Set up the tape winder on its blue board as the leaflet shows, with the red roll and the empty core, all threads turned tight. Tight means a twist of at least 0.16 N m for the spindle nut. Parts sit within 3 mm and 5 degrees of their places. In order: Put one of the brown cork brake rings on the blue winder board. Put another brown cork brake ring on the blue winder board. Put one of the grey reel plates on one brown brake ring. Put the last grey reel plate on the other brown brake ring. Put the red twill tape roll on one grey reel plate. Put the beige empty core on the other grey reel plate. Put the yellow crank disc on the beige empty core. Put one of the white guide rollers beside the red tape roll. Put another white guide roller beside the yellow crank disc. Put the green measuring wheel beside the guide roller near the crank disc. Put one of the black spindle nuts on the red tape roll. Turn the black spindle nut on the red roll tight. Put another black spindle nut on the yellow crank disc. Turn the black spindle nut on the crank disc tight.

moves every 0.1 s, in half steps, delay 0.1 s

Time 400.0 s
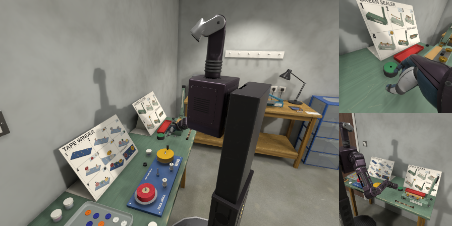C522 R497655522439579489481499598023t513515605i513564606m506536562r492534555l482532550e594608487

R483506565500508500500e465494528
R486504549500506500500e473496521
R492502532
hold
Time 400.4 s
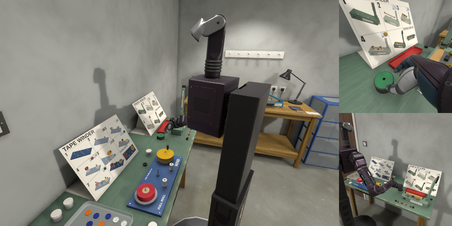C522 R494656535439579491485500599023t513515605i513564606m506536562r492534555l482532550e587607493

R499500502
hold
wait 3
R500498496
hold
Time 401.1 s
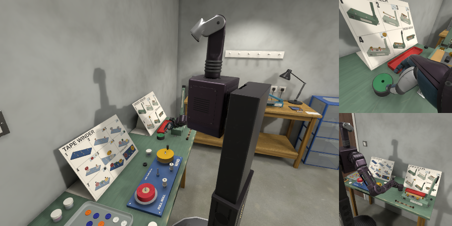C522 R494656536439579491486500599023t513515605i513564606m506536562r492534555l482532550e586607493

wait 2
Rt500495500i500505500
Rt500483500i500517500
Rt500480500i500520500
hold
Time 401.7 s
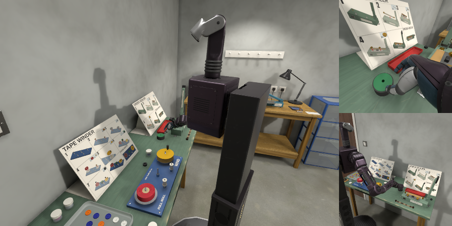C522 R494656536439579491486500599031t513509605i513570606m506536562r492534555l482532550e586607493

hold
hold
R499502497
R493510497
R485520495
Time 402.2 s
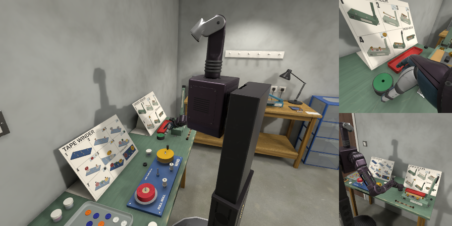C522 R494656536439579491486500599054t513494605i513584605m506536562r492534555l482532550e586607493

R476528495
R470534493
R472534494
R478528496
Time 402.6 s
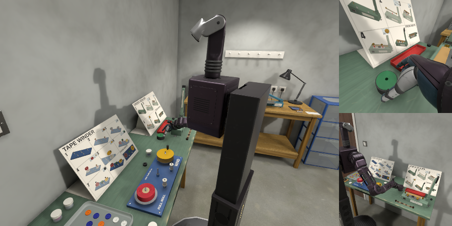C522 R490661535439579491486500599054t513494605i513584605m506536562r492534555l482532550e581610491

R484520497
R488514497
hold
hold
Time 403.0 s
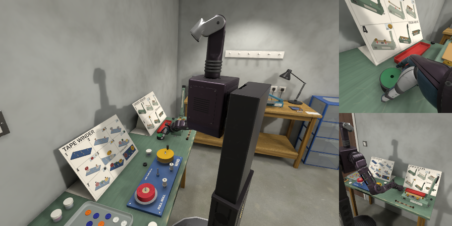C522 R486666535439579491486500599054t513494605i513584605m506536562r492534555l482532550e576613489

hold
Rt500504500i500495500
hold
Rt500504500i500496500
Rt500504500i500496500
Rt500504500i500495500
Rt500504500
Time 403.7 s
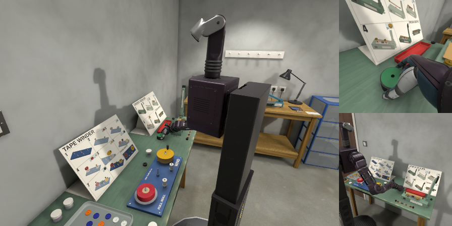C522 R486666535439579491486500599046t513499605i513579605m506536562r492534555l482532550e576613489

Rt500503500i500496500
Rt500503500i500495500
Rt500506500i500493500m500500499
Rt500515500i501485500m500500498r500500497l500500498
R498498499t501522499i502479498m500500497
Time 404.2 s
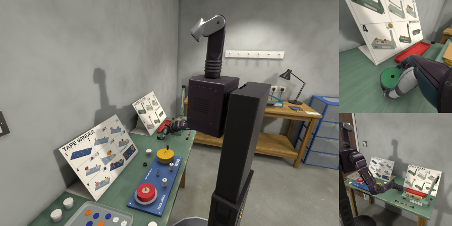C522 R486666535439579491486500599040t513503605i513574605m506536562r492534555l482532550e576613489

R498488499m500500497l501500498
R499474497t501523498i501478497m500500497r500500498l501500498
R498456490498498499500m500500497r500500498
R497442479498494499500t502522498r500500498l500500498
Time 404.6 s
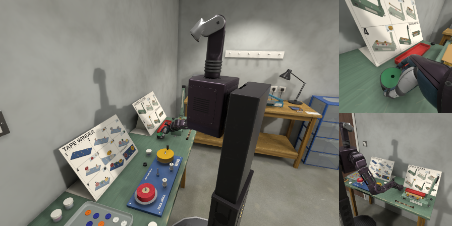C522 R486663534439579491486500599038t512504605i513573605m506536558r492534552l483533547e576612490

R493438453500490500500m500500497r500500498l500500498e526484514
R488444426500486500500e525492503
R485460403500486500500m500500498r500500498l500501498e517504486
R483476393500486500500e510514474
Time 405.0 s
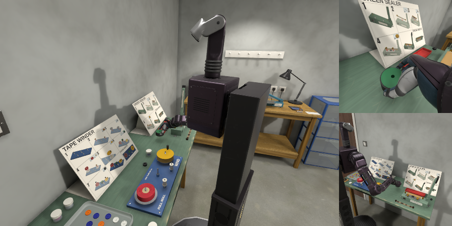C522 R484652524440579487479500598038t513504605i512572605m506536555r492534550l483533545e581610492

R482486391500486500500m500501498r500501498
R483488389500484500500
R485488390500484500500
R487486389500484500500
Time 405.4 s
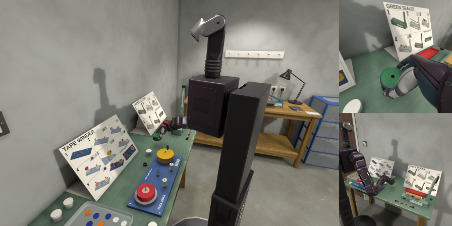C522 R481649502442579481469500595038t513504605i512572605m506537553r492535548l482534544e582614485

R490486388500486500500t501522498r499501499l500501499e498518462
R496488388500486500500
R503488389500484500500
R507488389498484499500
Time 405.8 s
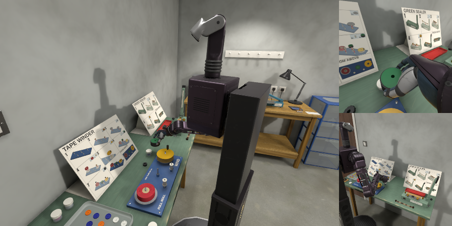C522 R480646480444579476460500592039t513504605i512572605m506537553r491536547l482534543e581618477

R511488390498486499500
R513490389500486500500e510512450
R516490389500484500500e509510451
R516488389500484500500e509508447
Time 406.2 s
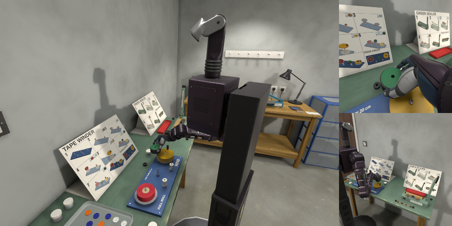C522 R483644458447579470451500587039t513504605i512573605m506537553r491536547l482535543e583621466

R513488389497486501500e507508442
R514490394497486501500e506506443
R513498405500486500500e507502451
R510506421500488500500e507500461
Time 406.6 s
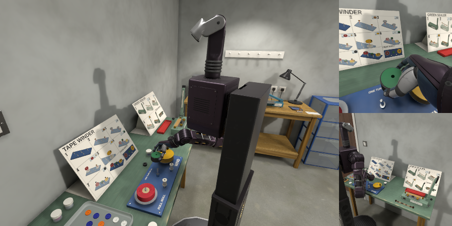C522 R486642436450579464443501582039t513504605i512572605m506537553r491536547l482535543e584622455

R505520452500492500500
R502528477
R501522494
hold
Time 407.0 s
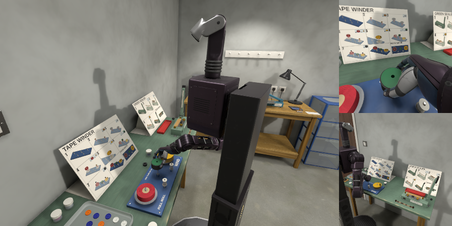C522 R487646427451579462439500579039t513504605i512572605m506537553r491536547l482535543e585622449

hold
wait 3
Rt500522498r500501500l500501500
R497500501
hold
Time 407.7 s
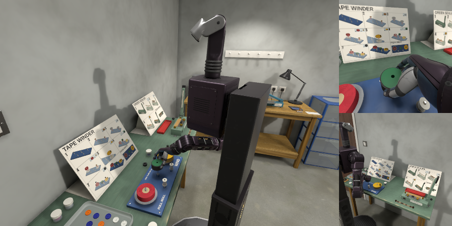C522 R487646427451579462439500579039t512504604i512572605m506537553r491536547l482535543e586622449

hold
hold
R498504499
R500508500
R503510499
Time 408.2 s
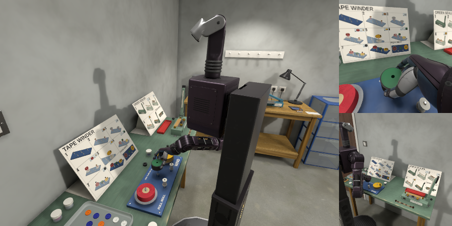C522 R487647428451579462439500579039t512504604i512573605m506537553r491536547l482535543e586622450

R503512499
R500512500
R500512500
R500512500
